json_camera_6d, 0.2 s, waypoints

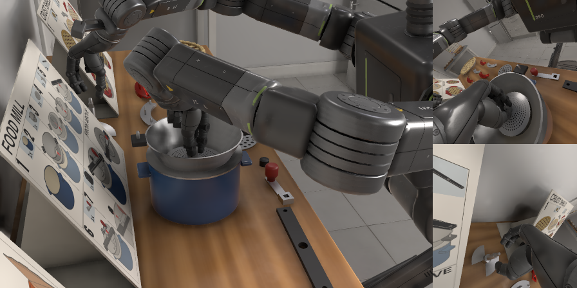R -275 -118 1111, 0 87 49, -84 -26 47, 38, tips 15 20 124, 24 73 125, 6 73 125, -10 41 66, -21 39 60. L -40 6 900, 0 87 49, -30 46 -83, 1, tips 14 -37 124, 24 -55 126, 5 -52 125, -11 -43 56, -22 -42 51. Base. Camera 556, 0 -87 -49
{"right": {"position": [-0.275, -0.118, 1.111], "rotation": [-0.540, 0.415, -0.733, -0.842, -0.265, 0.470], "gripper": 0.038, "thumb": [0.015, 0.020, 0.124], "index": [0.024, 0.073, 0.125], "middle": [0.006, 0.073, 0.125], "ring": [-0.010, 0.041, 0.066], "little": [-0.021, 0.039, 0.060]}, "left": {"position": [-0.040, 0.006, 0.900], "rotation": [0.955, 0.146, -0.258, -0.297, 0.464, -0.835], "gripper": 0.001, "thumb": [0.014, -0.037, 0.124], "index": [0.024, -0.055, 0.126], "middle": [0.005, -0.052, 0.125], "ring": [-0.011, -0.043, 0.056], "little": [-0.022, -0.042, 0.051]}, "base": [0.000, 0.000, 0.000]}

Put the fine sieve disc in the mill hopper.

{"right": {"position": [-0.275, -0.118, 1.111], "rotation": [-0.540, 0.414, -0.733, -0.842, -0.264, 0.471], "gripper": 0.038, "thumb": [0.015, 0.020, 0.125], "index": [0.024, 0.073, 0.125], "middle": [0.006, 0.073, 0.125], "ring": [-0.010, 0.041, 0.065], "little": [-0.021, 0.039, 0.060]}, "left": {"position": [-0.040, 0.006, 0.900], "rotation": [0.955, 0.137, -0.264, -0.297, 0.487, -0.822], "gripper": 0.000, "thumb": [0.018, -0.050, 0.120], "index": [0.021, -0.044, 0.121], "middle": [0.005, -0.050, 0.124], "ring": [-0.011, -0.043, 0.056], "little": [-0.021, -0.041, 0.052]}, "base": [0.000, 0.000, 0.000]}
